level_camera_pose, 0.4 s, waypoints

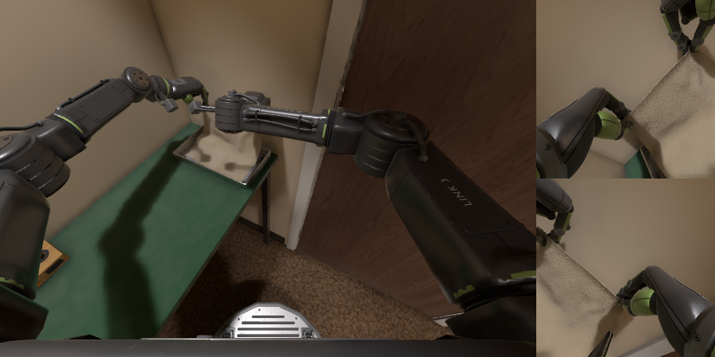R -42 406 542, 12 92 37, 23 -39 89, 0, tips 16 41 125, 24 51 126, 8 48 126, -10 43 56, -22 42 51. L -214 419 627, 18 93 33, -64 36 -68, 0, tips 15 -41 124, 25 -50 126, 6 -51 125, -10 -43 56, -22 -42 51. Base. Head 0 52. Camera 554, 0 79 61, 100 0 0
R490602386512592537523461589000t500500500i500500500m500500500r500500500l500500500 L447605407518593533436536432000t500500500i500500500m500500500r500500500l500500500 B500500500 E500500

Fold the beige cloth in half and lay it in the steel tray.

R490608386512592537523461589000t500515494i498493497m498494497 L447611407518592534436537432000t501489495i497507497m499506497 E499500
